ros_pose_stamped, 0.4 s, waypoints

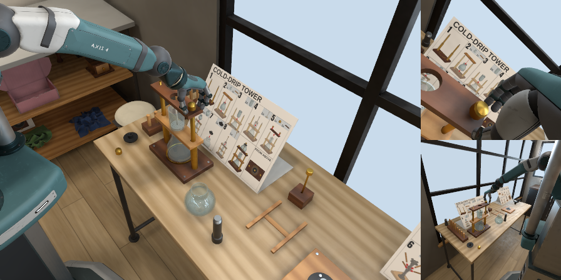R 260 589 315, -1 0 -100, 35 94 0, 38, tips 15 19 125, 21 72 126, 4 72 125. Base. Camera 780 -75 993, -41 59 -70, 82 57 0
pose: {position: {x: 0.2601, y: 0.5892, z: 0.3147}, orientation: {x: -0.178, y: -0.984, z: 0.002, w: 0.002}}
gripper: {position: 0.0382}
thumb: {thumb_x: 0.0148, thumb_y: 0.0192, thumb_z: 0.1246}
index: {index_x: 0.0209, index_y: 0.0723, index_z: 0.1256}
middle: {middle_x: 0.0040, middle_y: 0.0723, middle_z: 0.1252}
base: {forward: 0.0000, left: 0.0000, turn_left: 0.000}

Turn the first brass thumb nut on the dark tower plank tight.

pose: {position: {x: 0.2299, y: 0.5824, z: 0.3151}, orientation: {x: -0.155, y: -0.988, z: -0.001, w: 0.002}}
gripper: {position: 0.0394}
thumb: {thumb_x: 0.0148, thumb_y: 0.0193, thumb_z: 0.1246}
index: {index_x: 0.0209, index_y: 0.0739, index_z: 0.1256}
middle: {middle_x: 0.0041, middle_y: 0.0736, middle_z: 0.1251}
